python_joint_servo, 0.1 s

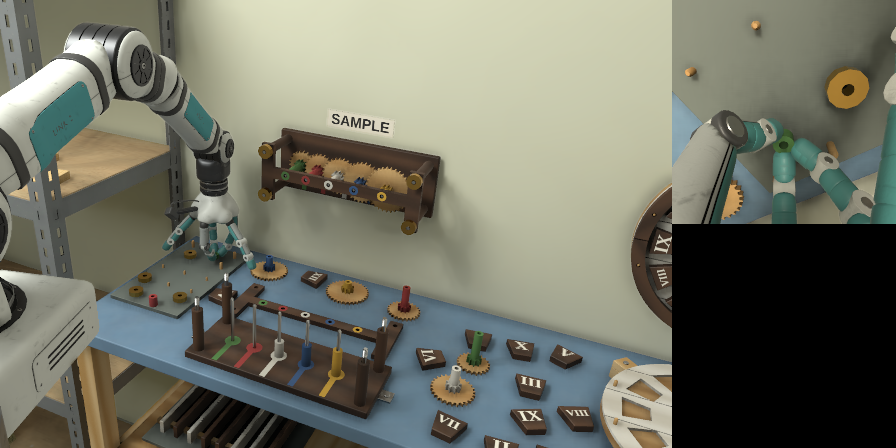R joints 6 66 63 0 50 4, 737 -65 34, 1 0 -100, 98 -18 0, 11, tips 0 -15 146, 105 -34 136, 8 11 146, -7 10 146, -106 -34 134. Torso joints 778. Base. Camera -422 -462 688, 90 10 -43, 14 -99 6
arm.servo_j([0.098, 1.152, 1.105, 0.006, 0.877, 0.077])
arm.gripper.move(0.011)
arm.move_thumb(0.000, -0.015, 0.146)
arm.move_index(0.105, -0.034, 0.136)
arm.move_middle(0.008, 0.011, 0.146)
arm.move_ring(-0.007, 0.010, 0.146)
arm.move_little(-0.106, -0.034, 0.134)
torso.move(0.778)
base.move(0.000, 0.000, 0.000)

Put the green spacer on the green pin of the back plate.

arm.servo_j([0.100, 1.137, 1.111, 0.006, 0.886, 0.076])
arm.gripper.move(0.000)
arm.move_thumb(0.000, -0.011, 0.144)
arm.move_index(0.099, -0.032, 0.140)
arm.move_middle(0.006, 0.007, 0.144)
arm.move_ring(-0.006, 0.007, 0.145)
arm.move_little(-0.100, -0.032, 0.138)
